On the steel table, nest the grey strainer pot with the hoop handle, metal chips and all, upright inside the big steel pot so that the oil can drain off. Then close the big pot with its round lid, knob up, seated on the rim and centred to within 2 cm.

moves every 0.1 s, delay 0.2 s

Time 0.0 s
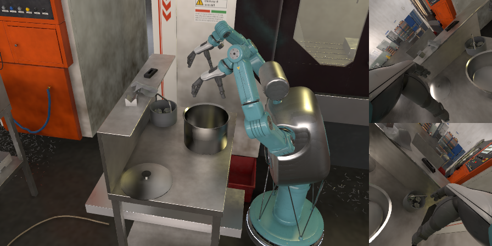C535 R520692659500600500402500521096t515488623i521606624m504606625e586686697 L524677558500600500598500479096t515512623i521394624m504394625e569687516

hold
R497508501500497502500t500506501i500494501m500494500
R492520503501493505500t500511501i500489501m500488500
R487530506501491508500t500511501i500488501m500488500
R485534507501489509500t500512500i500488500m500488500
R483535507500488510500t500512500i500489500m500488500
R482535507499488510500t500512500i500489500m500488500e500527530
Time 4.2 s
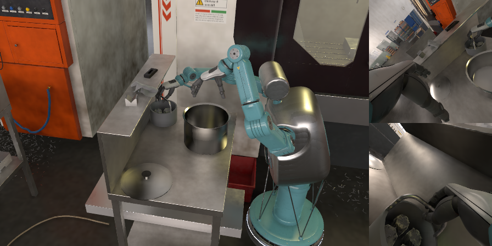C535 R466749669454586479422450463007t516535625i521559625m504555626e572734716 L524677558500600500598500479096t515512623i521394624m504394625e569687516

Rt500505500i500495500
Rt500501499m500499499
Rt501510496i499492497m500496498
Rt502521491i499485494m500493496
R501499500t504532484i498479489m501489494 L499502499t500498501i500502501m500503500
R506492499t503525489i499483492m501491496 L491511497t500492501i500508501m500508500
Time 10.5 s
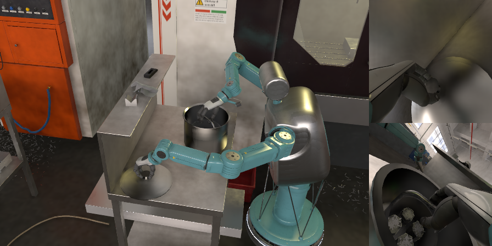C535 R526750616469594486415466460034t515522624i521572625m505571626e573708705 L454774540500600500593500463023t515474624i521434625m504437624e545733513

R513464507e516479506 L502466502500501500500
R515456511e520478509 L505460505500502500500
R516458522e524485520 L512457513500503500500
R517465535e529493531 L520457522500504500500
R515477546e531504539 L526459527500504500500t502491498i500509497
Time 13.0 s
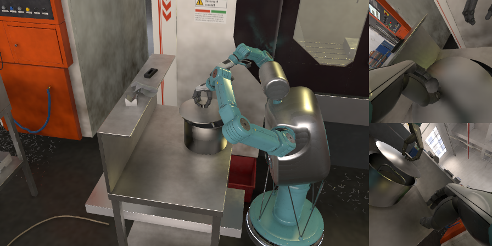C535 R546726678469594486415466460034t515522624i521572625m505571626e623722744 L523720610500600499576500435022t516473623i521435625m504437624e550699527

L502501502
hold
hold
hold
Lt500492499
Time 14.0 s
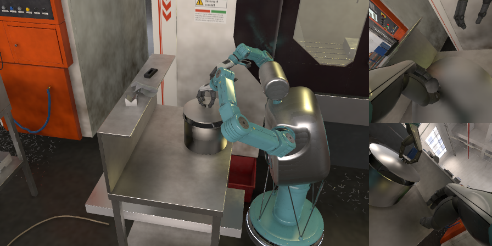C535 R546726678469594486415466460034t515522624i521572625m505571626e623722744 L526723614500600500575500433022t515474624i521435625m504437624e549699528

L500512497
L500514498
L500512499t501493499i500506499
L500509500t500498500i500502500
L500506500t500501500i500499500m500499500
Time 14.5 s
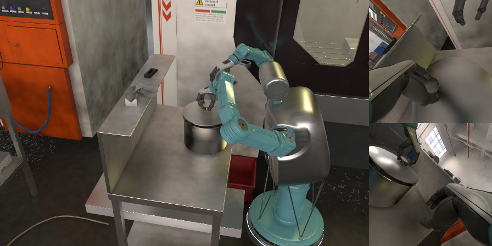C535 R546726678469594486415466460034t515522624i521572625m505571626e623722744 L526727613500600500575500433022t515474624i521435625m504437624e549701527

Lt500501500m500498500
Lt500502500i500498500m500497500
Lt500502500i500498500m500497500
Lt500506500i500494500m500493501
Lt500511500i500488500m500487501
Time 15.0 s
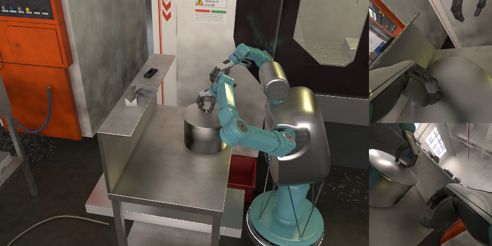C535 R546726678469594486415466460034t515522624i521572625m505571626e623722744 L526730613500600500575500433026t515476624i521433625m504435624e548702526

Lt500515500i500484500m500482501
Lt500512500i500487500m500485500
Li500492500m500491500
hold
hold
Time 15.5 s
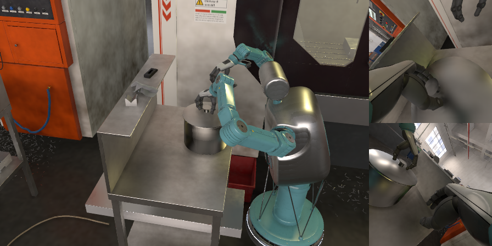C535 R546726678469594486415466460034t515522624i521572625m505571626e623722744 L526730613500600500575500433058t515490624i521417625m504417625e548702526

hold
L500493500
L500483500
L501471500e507485507
L503462500
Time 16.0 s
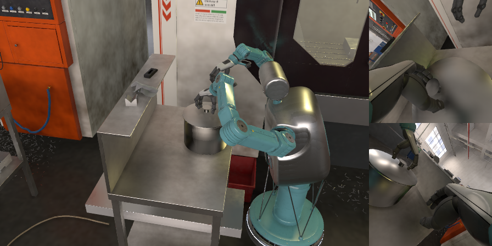C535 R546726678469594486415466460034t515522624i521572625m505571626e623722744 L526728613500600500575500433064t515493624i522414625m504414625e548702526

L512460500
L524465499
L528475499e505491505
L526486499e502495504
L516495499
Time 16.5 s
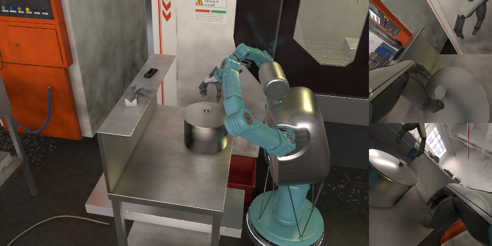C535 R546726678469594486415466460034t515522624i521572625m505571626e623722744 L533709613500600500575501433064t515493624i522414625m504414625e553694530

hold
L501500500
hold
hold
hold
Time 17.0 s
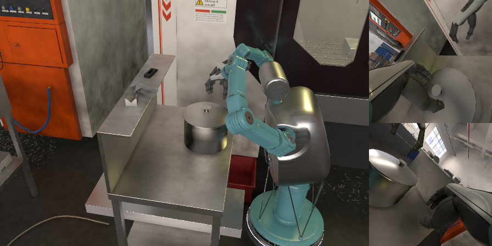C535 R546726678469594486415466460034t515522624i521572625m505571626e623722744 L539707612500600500575500433064t515493624i522414625m504414625e553692531

hold
hold
hold
hold
hold
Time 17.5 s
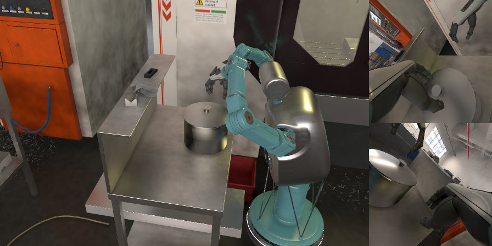C535 R546726678469594486415466460034t515522624i521572625m505571626e623722744 L539707612500600500575500433064t515493624i522414625m504414625e553692531

hold
hold
hold
hold
hold
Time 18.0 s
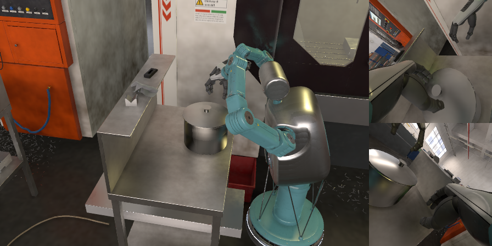C535 R546726678469594486415466460034t515522624i521572625m505571626e623722744 L539707612500600500575500433064t515493624i522414625m504414625e553692531

done
